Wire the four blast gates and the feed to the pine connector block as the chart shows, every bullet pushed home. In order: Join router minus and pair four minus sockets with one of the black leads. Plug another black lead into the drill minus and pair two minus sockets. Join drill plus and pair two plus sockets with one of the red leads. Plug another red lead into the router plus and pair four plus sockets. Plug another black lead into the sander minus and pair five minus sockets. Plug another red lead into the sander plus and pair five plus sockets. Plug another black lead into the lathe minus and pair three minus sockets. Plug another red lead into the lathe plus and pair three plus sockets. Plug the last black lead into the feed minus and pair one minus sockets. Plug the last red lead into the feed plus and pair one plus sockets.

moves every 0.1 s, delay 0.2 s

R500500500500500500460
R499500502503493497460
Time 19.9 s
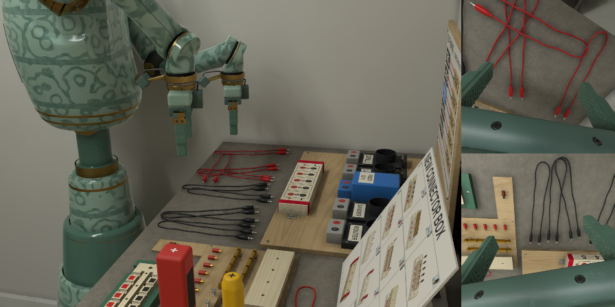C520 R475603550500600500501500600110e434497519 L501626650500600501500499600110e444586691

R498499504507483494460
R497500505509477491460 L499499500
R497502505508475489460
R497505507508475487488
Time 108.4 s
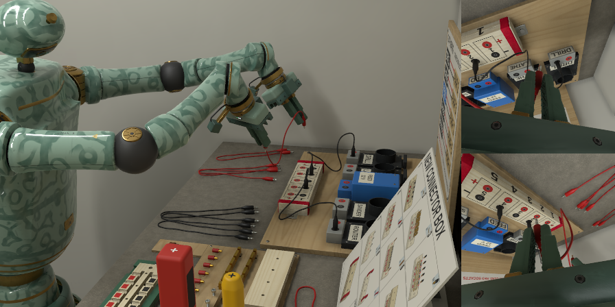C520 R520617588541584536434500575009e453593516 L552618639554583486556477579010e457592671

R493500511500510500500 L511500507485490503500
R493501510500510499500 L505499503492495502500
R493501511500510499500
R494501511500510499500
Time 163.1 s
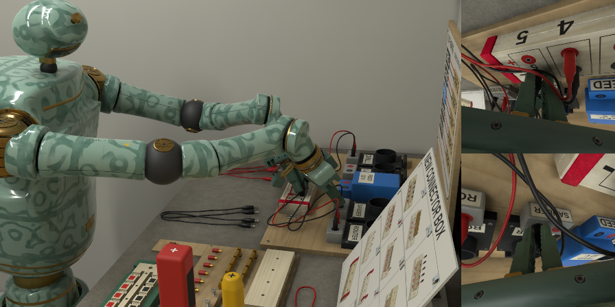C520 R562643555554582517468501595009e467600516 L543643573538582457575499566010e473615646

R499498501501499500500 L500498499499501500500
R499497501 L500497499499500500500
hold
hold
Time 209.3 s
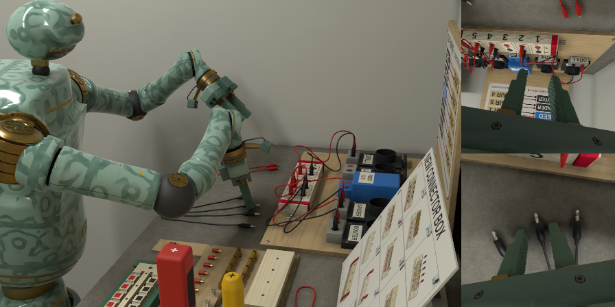C520 R510652577526597502509500400027e471614510 L509615635570565471551483584028e422617689

R496480500500500499513 L496507495528516491500
R497478499499501497500 L496506495528517492500
R498475498500502494500 L495506496528516493500
R498474496500503491500 L495506496529516494500
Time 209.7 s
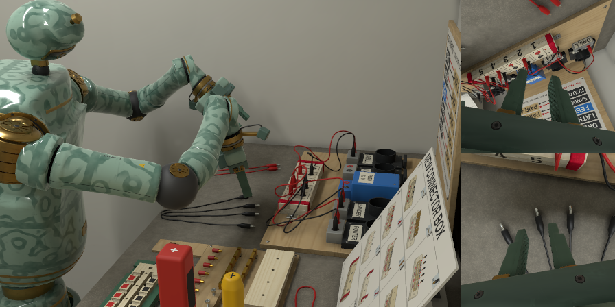C520 R508643577528596501508499400029e472609509 L508617633574565480563445555028e422618688

R499475493500503487500 L496505495529516495500e505503497
R500477490500504485500 L496505495530516495500
R499482488500504484500 L496506495529516496500
R499488486500504484500 L496506496529516497500
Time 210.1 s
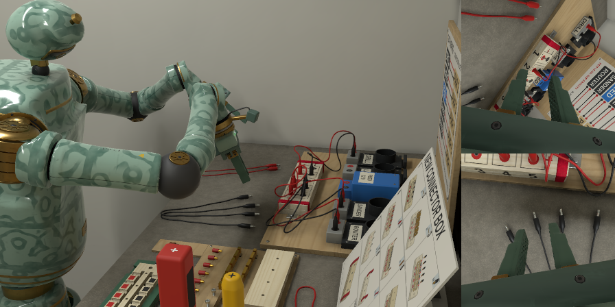C520 R508633574544590499503498400029e474602505 L506620631576564490565424510028e424618687

R499495486500504484500 L496507496530515498500
R500502486501504483500e499508488 L496507495530515499500
R500509487501503483500e497516489 L496507495529516500500
R500514488501503484500 L496507496530516501500
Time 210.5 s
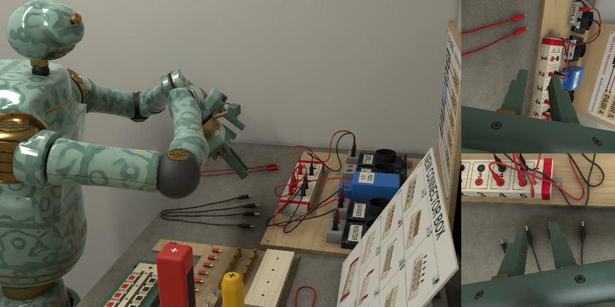C520 R508630568565576496497497400029e474602500 L504623630578562500558428462028e427618686

R499519491501503485500 L495507496530515501500
R499523494501503488500 L495507495530515502500
R499523497501502492500 L496507496530514503500
R500521499500500496500 L496508496530514504500
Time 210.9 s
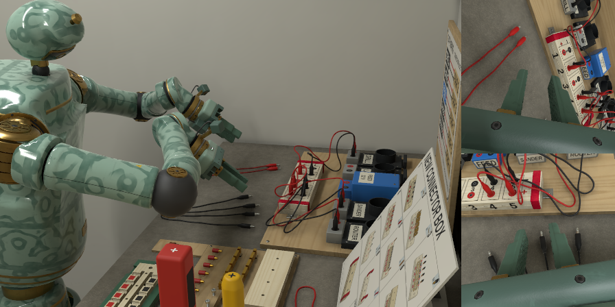C520 R507638564579560493492499400029e472610497 L503626628579560509544454423028e430617684

R500518500500500498500 L496509496529514504500
R499514500 L496509495527514505500
R498508500 L497505497518509503500
hold
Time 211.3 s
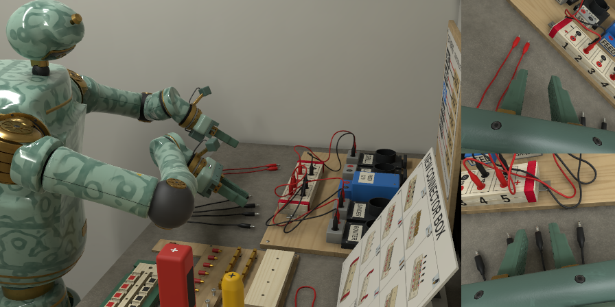C520 R507647564582557492491500400029e470614497 L501631626579558519525498403028e434617681

hold
hold
R504506501500498500492
R508512501500497500500
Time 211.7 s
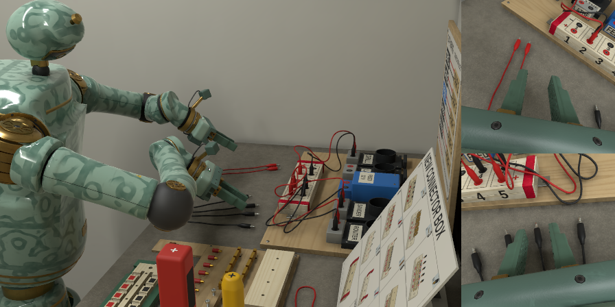C520 R507647564582557493491500400029e470615496 L501631626580557520524500403028e434617681

R506513500
R503512500
R501510500
R499507500
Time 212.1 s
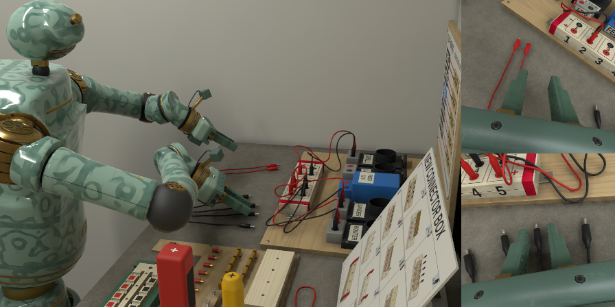C520 R510652564582557494493500400021e470615495 L501631626580557520524500403028e434617681

R499503500
hold
hold
R499502500 L500500500
R499501500499500501480
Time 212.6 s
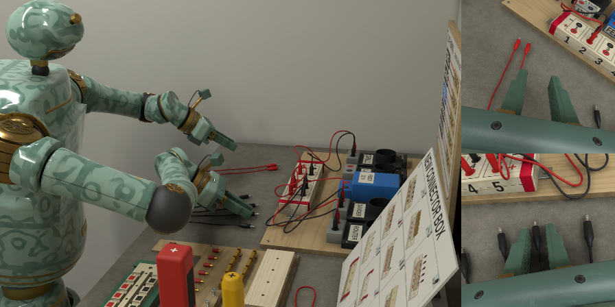C520 R510653564582556495494500400020e470616495 L501631626580557520524500403028e434617681

hold
R500501499500500501500
hold
R500498499
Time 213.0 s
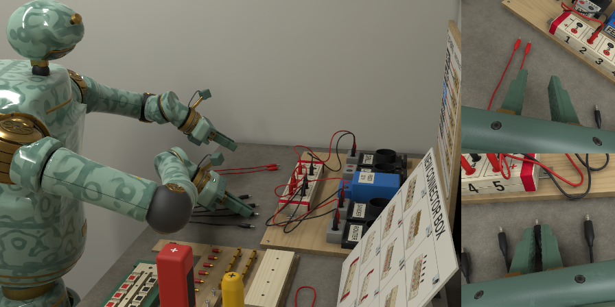C520 R510653564582557495494500400010e470616496 L501631626580557520524500403028e434617681

R499486499503501502500
R499472500508503503500
R499469499516506507500
R499473498524509510500
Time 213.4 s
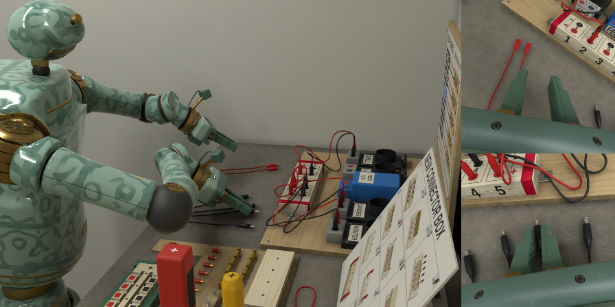C520 R510648564581559497492505400010e470614494 L501631626580557520524500403028e434617681

R500478497527511513500
R499482496527512514500 L500498499
R499485496526512515500 L500491495
R499488495525513516500 L501482490
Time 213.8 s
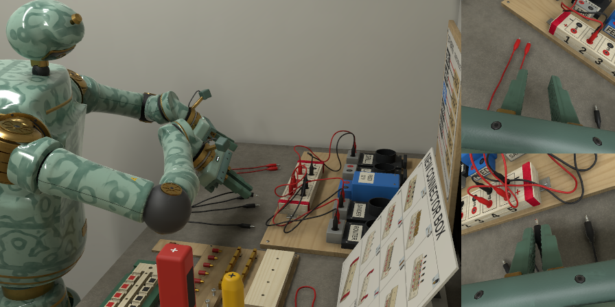C520 R509637563569571512471543414010e469612487 L501630626580557520524500403028e434617681

R499490494524513517500 L503473481500498501500
R498492494523514518500 L505468473500495501500
R499494493522515519500 L507473464501493500500e545467464
R499494493521515520500 L507484460501491500500e544446465
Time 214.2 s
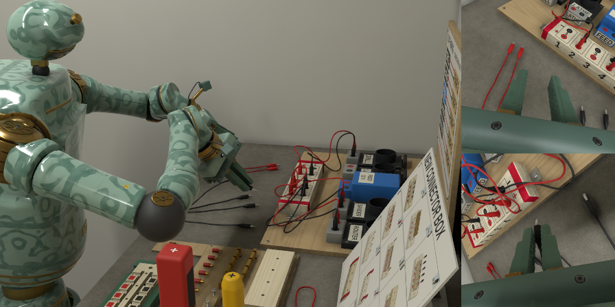C520 R509633561555579527443559442010e467613479 L502619616578558523529500404028e445614672

R498495493519515521500 L506502461500491500500e536444464
R498496493518516522500 L506518464500491500500e527455463
R499495494516516523500 L505530470500492500500e520470463
R498495494515516523500 L503536475499494500500e515484466
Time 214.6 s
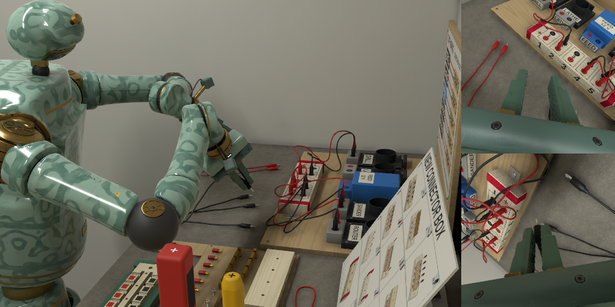C520 R508632558540583538420552471010e465613474 L505620602575557533539501408028e460593656

R498496494514516524500 L502538481499496500500e510502474
R498495493512516525500 L501535486499497501500
R498493493511516526500 L500531489
R498493495509515524500 L500524492499499500500
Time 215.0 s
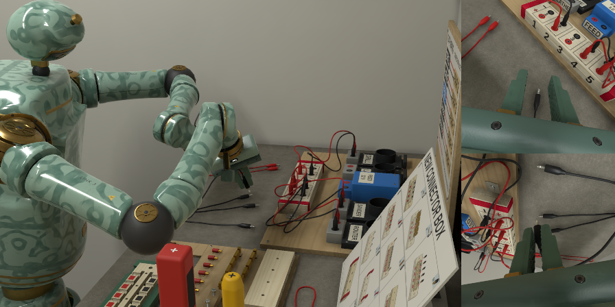C520 R508630555521584550403523502010e463612470 L506636593573557538547500412028e464592643

R499495497505509515500 L499514496
R500498499502503505500 L499505498500500500500
L499500500
hold
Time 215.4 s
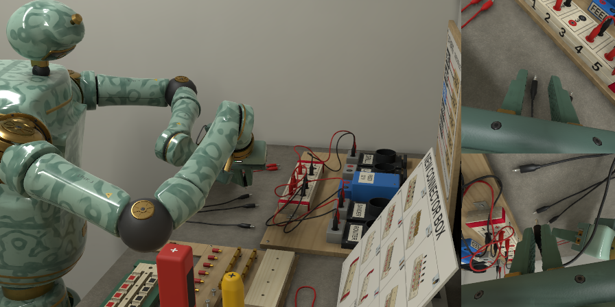C520 R508628554510582556402500518010e463610469 L506643591572557539548500412028e464597640

R499500500
hold
hold
R498500500
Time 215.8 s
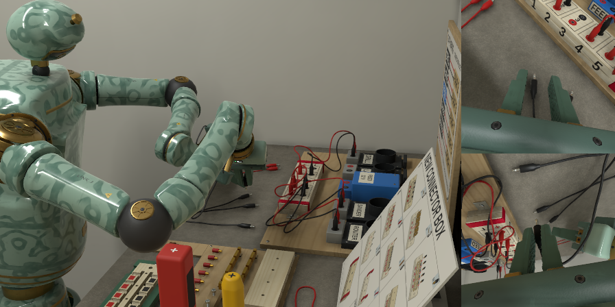C520 R508628554510582556402500518010e463610469 L506643591572557539547500412028e464596640

hold
hold
hold
hold
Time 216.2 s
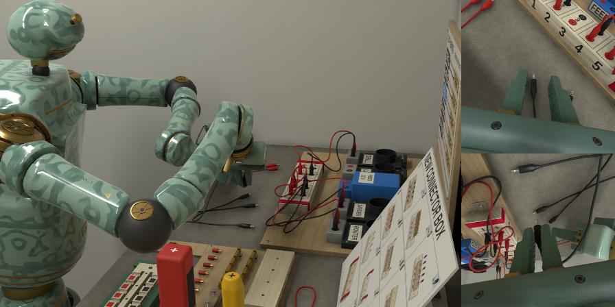C520 R507628554510582556402500518010e463610468 L506643591572557539547500412028e464597640

hold
hold
hold
hold
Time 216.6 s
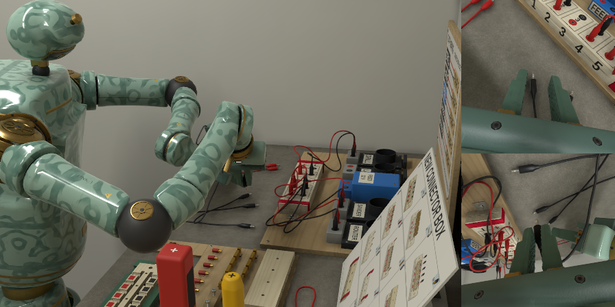C520 R507628554510582556402500518010e463610468 L506643591572557539547500412028e464597640

L501506501500495500492
L503513502500491500500
R500500500 L505515502500489500500
L504514502500490500500
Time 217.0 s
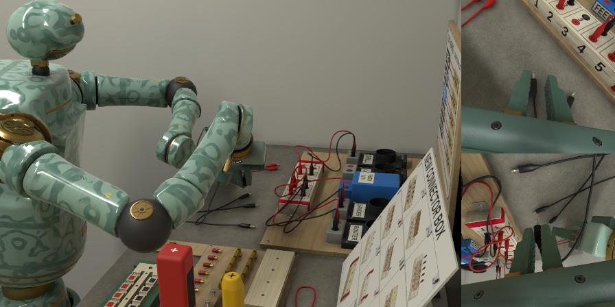C520 R507628554510582556402500518010e463610468 L507645591569558544553500415020e465597637

L502512502500494500500
L501511502
L501509501
L500507500
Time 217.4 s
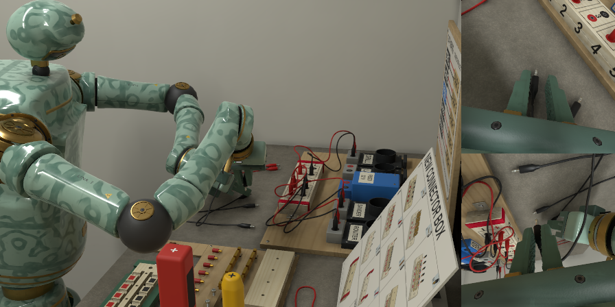C520 R507628554510582556402500518010e463611469 L508651592564558550561500421020e465600633

hold
L499501499
hold
L499501500500500500500
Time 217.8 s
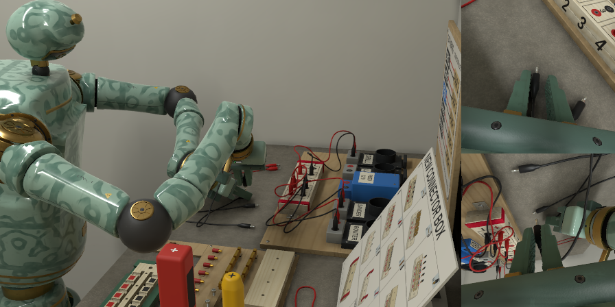C520 R507628554510582556402500518010e463611469 L508653592565557550561500421020e464602633

hold
hold
L499500500500498501500
L499499501500496500480
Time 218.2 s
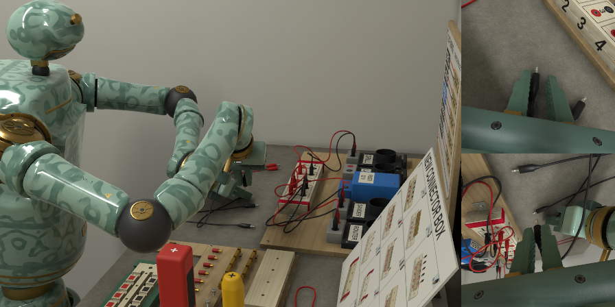C520 R507628554510582556402500518010e463611469 L508653592565557550561500421020e465602633

L499499501500497500500
hold
L499499500
R500498501 L499496500
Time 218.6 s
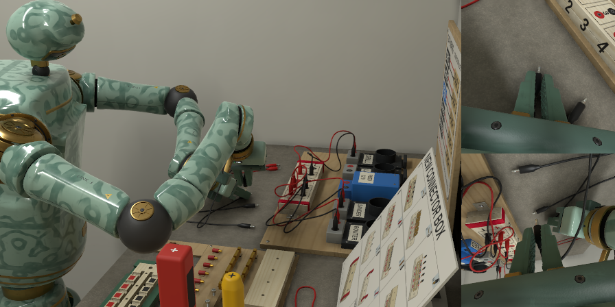C520 R507628554510582556402500518010e463611469 L508653592563557553564500423010e465601632

R502489504 L500484500e502482500
R505479508 L500469501497499499500e503468502
R507474511 L502459501488495495500
R508476513500501500500 L506455502479490491500
R510477514499505500500 L511458503475488489500
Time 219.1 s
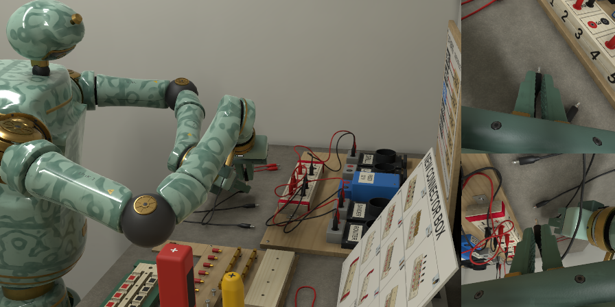C520 R509622556510582556402500517010e466606472 L508644592563558551565496424010e465590634

R511479516498509500500 L515464503473487489500
R511483517497514501500 L519472504472486490500
R511486517497517501500 L523476505472485491500
R511490516498517500500 L524482506472485492500e495513516
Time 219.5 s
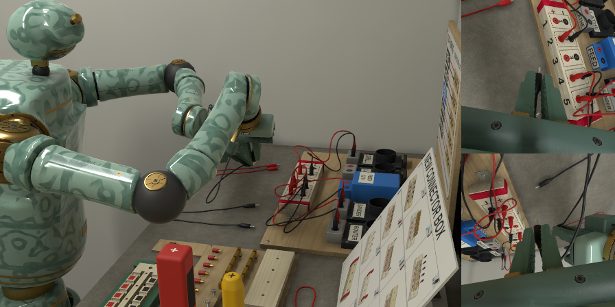C520 R514613562514583553404500526010e471598480 L514627593564567538574461445010e464584644

R511492515498518500500 L526485506472485492500e495517515
R511495515498518500500 L527489507472484494500e496514511
R511497515499518499500 L528491507472484495500
R510500514500517499500 L529494507472483496500
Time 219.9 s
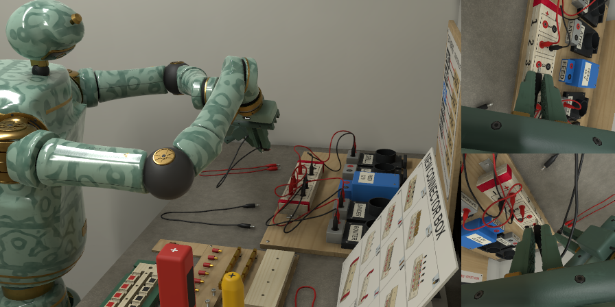C520 R519609569526586545414499551010e473591487 L525620595563574523578439484010e462589649

R510502514500517499500 L529495507473483497500
R510504514500518498500 L530497507473483499500
R509505514500518498500 L530499507473483500500
R509507514501517498500 L531500507473482502500
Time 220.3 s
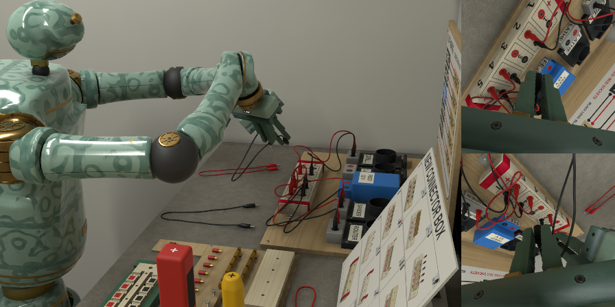C520 R524610575537586536430500571010e475588495 L537618598561579507574440530010e462592650

R509509513501517498500 L530500508474482503500
R510511513502517497500 L530501507474481504500
R509513513502516497500 L530502507473481505500
R507513511502513497500 L529501507474481506500
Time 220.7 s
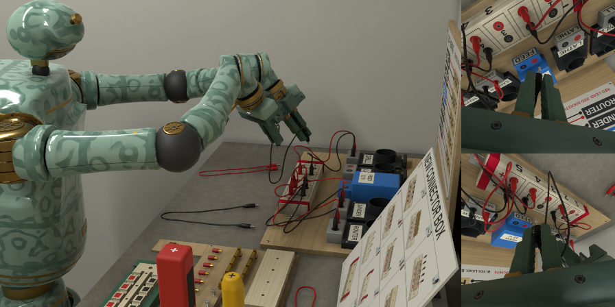C520 R529614580547584525451501587010e475587504 L551618601556582491564464568010e463593645

R505511508502510497500 L526500506477482506500
R502506504501505498500 L515500503486489504500
hold
R499499500500500500500
